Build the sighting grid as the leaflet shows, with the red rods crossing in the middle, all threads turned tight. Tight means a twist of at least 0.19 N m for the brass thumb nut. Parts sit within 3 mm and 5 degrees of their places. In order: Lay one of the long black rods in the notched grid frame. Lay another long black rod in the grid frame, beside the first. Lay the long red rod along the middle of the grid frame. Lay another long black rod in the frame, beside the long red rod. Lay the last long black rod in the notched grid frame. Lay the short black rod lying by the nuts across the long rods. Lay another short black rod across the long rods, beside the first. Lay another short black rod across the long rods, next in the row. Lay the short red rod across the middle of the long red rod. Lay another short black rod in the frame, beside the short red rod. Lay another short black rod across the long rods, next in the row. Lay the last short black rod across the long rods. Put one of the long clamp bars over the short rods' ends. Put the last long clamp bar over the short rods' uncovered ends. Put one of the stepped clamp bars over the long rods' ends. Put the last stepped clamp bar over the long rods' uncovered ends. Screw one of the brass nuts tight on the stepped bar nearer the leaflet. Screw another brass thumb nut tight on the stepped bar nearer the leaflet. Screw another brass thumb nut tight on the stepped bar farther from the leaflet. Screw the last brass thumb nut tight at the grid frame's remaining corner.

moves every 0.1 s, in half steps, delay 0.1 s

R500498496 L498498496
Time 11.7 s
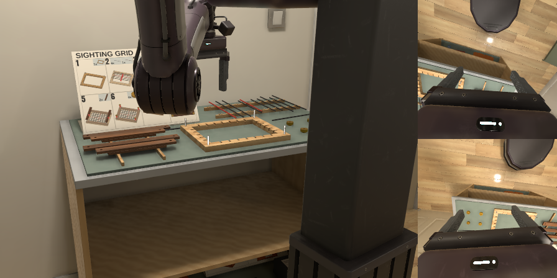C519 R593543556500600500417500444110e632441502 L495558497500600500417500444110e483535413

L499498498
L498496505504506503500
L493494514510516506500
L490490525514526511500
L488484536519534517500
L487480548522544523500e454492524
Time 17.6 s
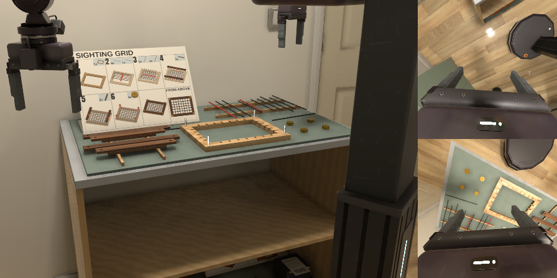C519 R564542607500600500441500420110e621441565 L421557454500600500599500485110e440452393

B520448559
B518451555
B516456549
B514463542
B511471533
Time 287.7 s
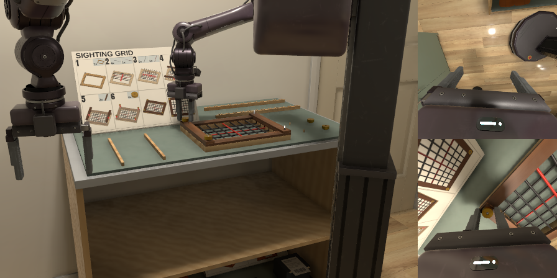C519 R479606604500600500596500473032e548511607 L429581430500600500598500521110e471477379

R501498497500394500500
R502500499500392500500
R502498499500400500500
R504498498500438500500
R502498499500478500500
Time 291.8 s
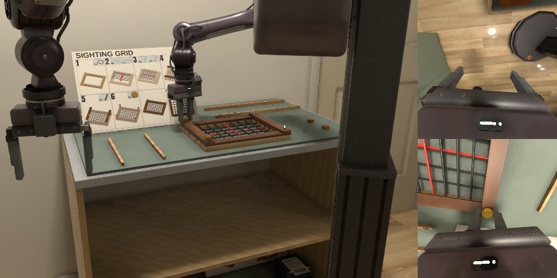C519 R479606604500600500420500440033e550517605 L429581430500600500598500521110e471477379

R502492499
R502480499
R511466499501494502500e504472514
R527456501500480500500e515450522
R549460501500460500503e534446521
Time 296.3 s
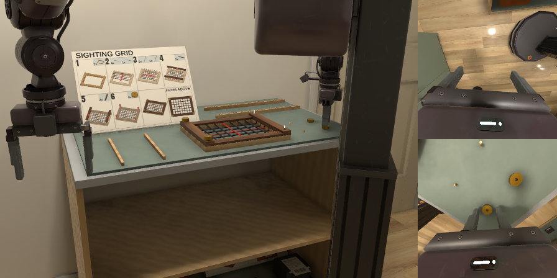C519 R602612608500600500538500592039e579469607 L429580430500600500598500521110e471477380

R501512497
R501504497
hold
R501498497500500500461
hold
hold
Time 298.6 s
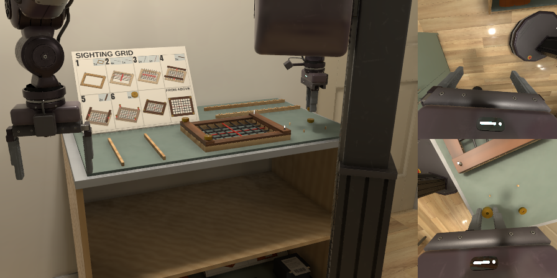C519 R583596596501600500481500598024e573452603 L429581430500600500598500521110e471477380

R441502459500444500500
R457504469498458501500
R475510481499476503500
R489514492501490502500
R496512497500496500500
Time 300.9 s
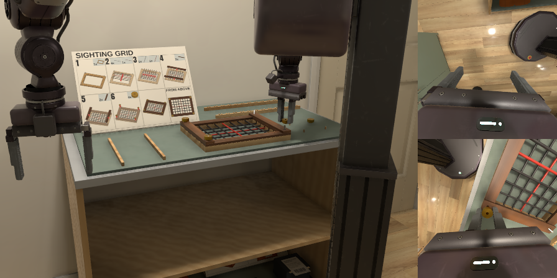C519 R561601581500600500424500565024e572461607 L429581430500600500598500521110e471477380

R502504499
R502504499
R502504499
R502506499
hold
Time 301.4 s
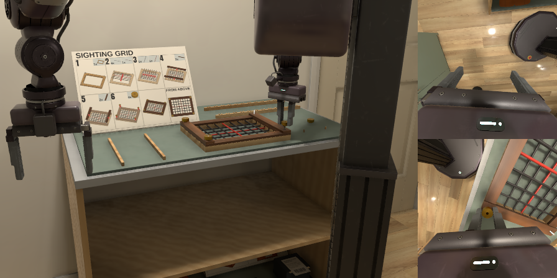C519 R561603581500600500424500564024e572463607 L429581430500600500598500521110e471477380

hold
hold
R502502499
R502506499
R502508499
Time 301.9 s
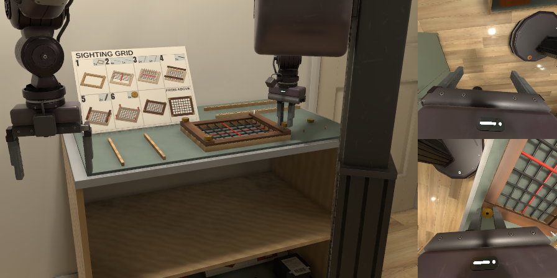C519 R561604581500600500424500564024e572463607 L429581430500600500598500521110e471477380

R502508499500508500500
R502504499500546500500
R502502499500588500500
R502502499500608500500
R502502499501612502500
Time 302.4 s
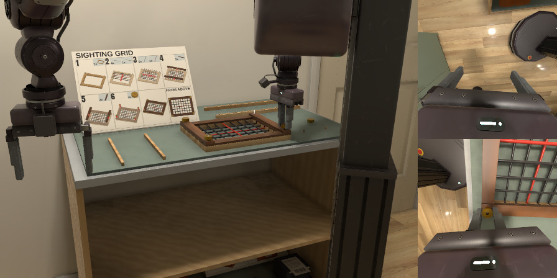C519 R561605581500600500459500591024e573465608 L429581430500600500598500521110e471477380

R502502499501612502500
R502502499500612500500
R502502499500612500500
R502502499500612500500
R502502499500612500500
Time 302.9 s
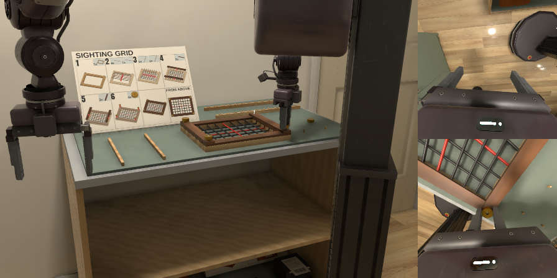C519 R561605581500600500559500581024e576465607 L429581430500600500598500521110e471477380

R502502499500612500500
R502502499500614500500e516506497
R502502499500612500500
R502502499501612502500
R502502499500612500500
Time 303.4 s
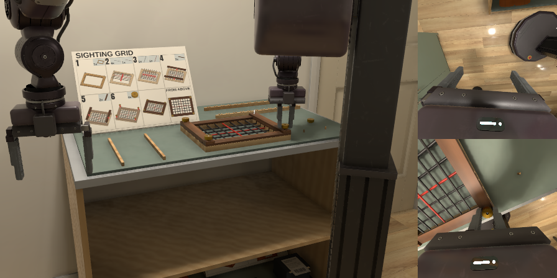C519 R561606581500600500599500489024e579466607 L429581430500600500598500521110e471477380

R501502497500612500500
R501502497500612500500
R501502497500612500500
R501502497500612500500
R501502497500614500500
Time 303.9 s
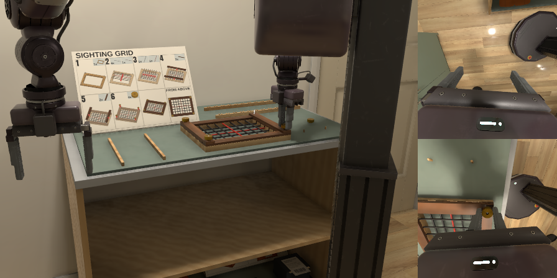C519 R561606581500600500539500408024e580466606 L429581430500600500598500521110e471477380

R501502497501612502500
R501502497501612502500
R501502497500612500500
R501502497500612500500
R501502497500612500500
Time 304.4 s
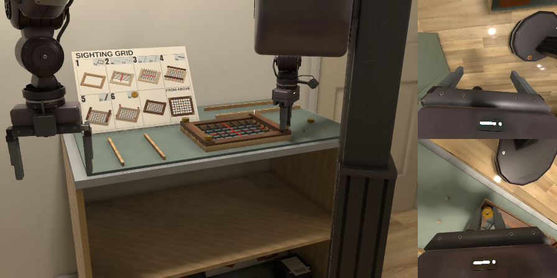C519 R561606581500600500439500420024e582467606 L429581430500600500598500521110e471477380

R501502497500612500500e514506498
R501502497501606502500
R501502497501566502500
R501502497500524500500
hold
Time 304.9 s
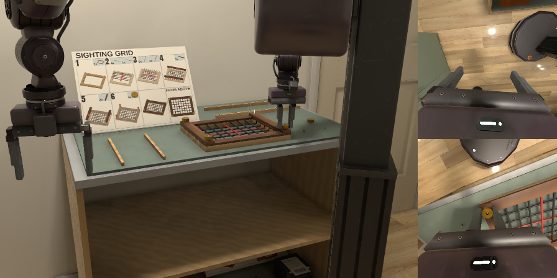C519 R561606581500600501401500490024e584467605 L429581430500600500598500521110e471477380

hold
R501502497500500500510
R501502497500500500508
hold
hold
R503500501500492500500
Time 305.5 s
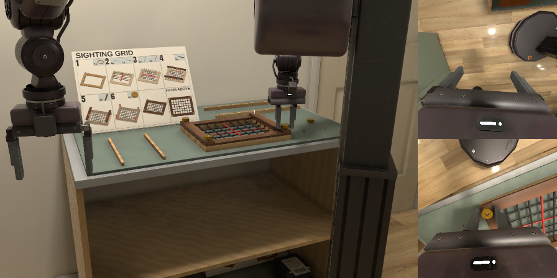C519 R561606581500600500400500491032e584468605 L429581430500600500598500521110e471477380

R503498501500450500500
R502498499500406500500
R502498499500386500500
R502500499500384500500
R502500499500384500500
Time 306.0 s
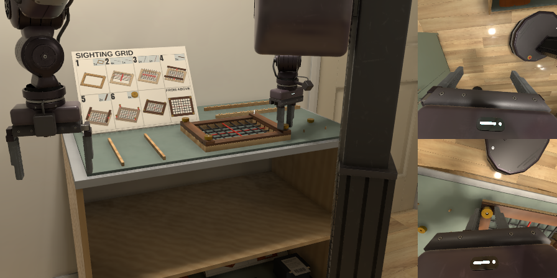C519 R561606581500600500430500429032e583467605 L429580430500600500598500521110e471477380

R502500499500382500500
R502498499500382500500
R502498499500384500500
R502498499500384500500
R502500499500382500500
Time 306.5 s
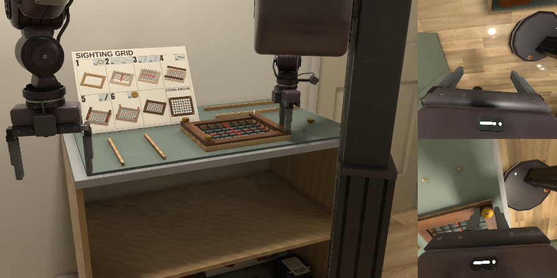C519 R561606581500600500532500405032e580467606 L429581430500600500598500521110e471477380

R502500499500382500500
R502500499500384500500e498502501
R502498499500384500500
R504498498500382500500
R503500496500382500500
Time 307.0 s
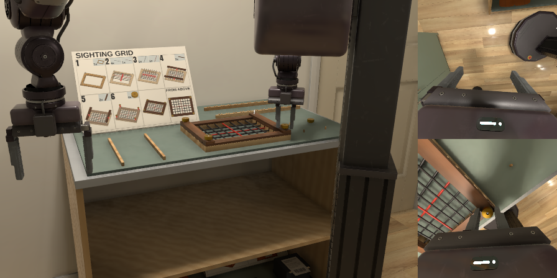C519 R561606581500600500599500486032e579466607 L429580430500600500598500521110e471477380

R499500498501384502500
R500498500500384500500
R502498499500382500500
R504500498500382500500
R504500498500384500500
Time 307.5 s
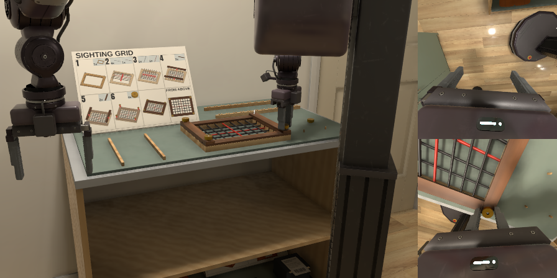C519 R561606581500600500556500583032e576466607 L429581430500600500598500521110e471477380

R500498500500384500500
R502498499500382500500
R502498499500382500500
R502500499500382500500e498500501
R502500499500384500500
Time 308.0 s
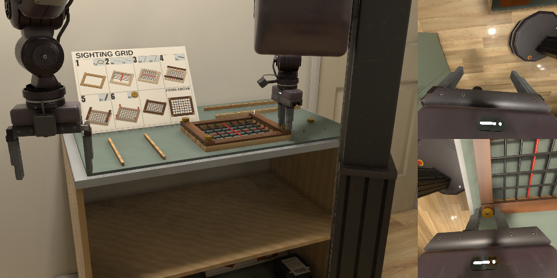C519 R561606581500600501452500587032e573466608 L429581430500600500598500521110e471477380

R502500499500392500468
R502498499500432500500
R501498497500476500500
R501500497500496500500
hold
